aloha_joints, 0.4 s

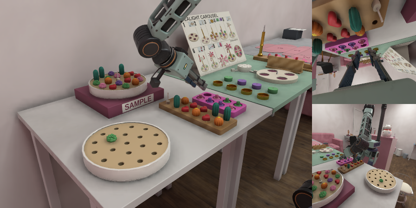R joints -35 61 -2 78 -40 79 -35, 520 103 81, -1 -78 -62, 100 0 -1, 31. Torso joints 333. Camera 3 754 377, 68 -60 -41, -67 -74 -2
[-0.602, 1.059, -0.034, 1.359, -0.699, 1.381, -0.616, 0.23, 0.333]

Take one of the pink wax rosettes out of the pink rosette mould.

[-0.612, 1.102, -0.053, 1.348, -0.718, 1.388, -0.596, 0.23, 0.333]
